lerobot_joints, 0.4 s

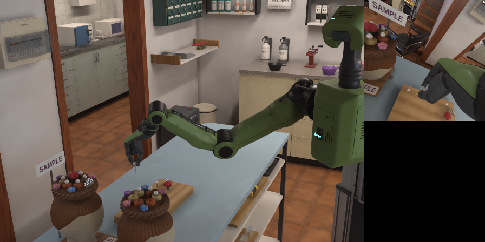R joints 46 27 79 -100 44, 625 -421 1061, 4 11 -99, 53 -85 -7, 2, tips 15 35 124, 16 58 125, 6 44 63, -10 42 57. Torso joints 762. Base. Camera 979 1012 1734, -33 -88 -33, -93 36 -3
{"j1.pos": 45.8, "j2.pos": 27.0, "j3.pos": 79.4, "j4.pos": -100.2, "j5.pos": 44.4, "grip.pos": 2, "thumb_x.pos": 15.2, "thumb_y.pos": 34.6, "thumb_z.pos": 123.9, "index_x.pos": 15.8, "index_y.pos": 58.2, "index_z.pos": 124.8, "middle_x.pos": 6.5, "middle_y.pos": 44.1, "middle_z.pos": 63.0, "ring_x.pos": -9.9, "ring_y.pos": 42.1, "ring_z.pos": 56.6, "t1.pos": 761.6, "forward.pos": 0.0, "left.pos": 0.0, "turn_left.pos": 0.0}

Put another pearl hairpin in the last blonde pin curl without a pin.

{"j1.pos": 53.0, "j2.pos": 16.8, "j3.pos": 82.4, "j4.pos": -101.3, "j5.pos": 27.3, "grip.pos": 0, "thumb_x.pos": 16.0, "thumb_y.pos": 45.3, "thumb_z.pos": 120.7, "index_x.pos": 17.1, "index_y.pos": 49.2, "index_z.pos": 121.8, "middle_x.pos": 6.5, "middle_y.pos": 45.2, "middle_z.pos": 62.5, "ring_x.pos": -9.9, "ring_y.pos": 43.0, "ring_z.pos": 55.7, "t1.pos": 761.6, "forward.pos": 0.0, "left.pos": 0.0, "turn_left.pos": 0.0}
